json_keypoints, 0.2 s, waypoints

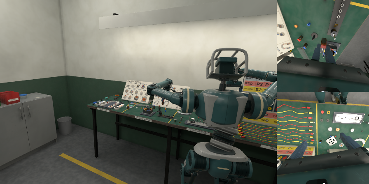R 310 -168 308, 0 0 -100, 0 100 0, 110. L 509 399 163, 11 23 -97, -94 33 -3, 17. Base. Camera -1031 352 611, 95 19 -23, 20 -98 2
{"right": {"points": [310.0, -168.1, 428.4, 310.0, -233.0, 308.3, 310.0, -103.0, 308.4]}, "left": {"points": [495.6, 371.2, 278.9, 491.2, 404.8, 162.3, 526.0, 392.7, 163.3]}, "base": [0.0, 0.0, 0.000]}

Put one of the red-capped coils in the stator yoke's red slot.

{"right": {"points": [309.9, -168.1, 428.4, 310.0, -233.1, 308.4, 309.9, -103.1, 308.4]}, "left": {"points": [488.9, 423.5, 279.8, 487.9, 456.0, 163.4, 514.4, 447.3, 164.1]}, "base": [0.1, -0.1, 0.000]}
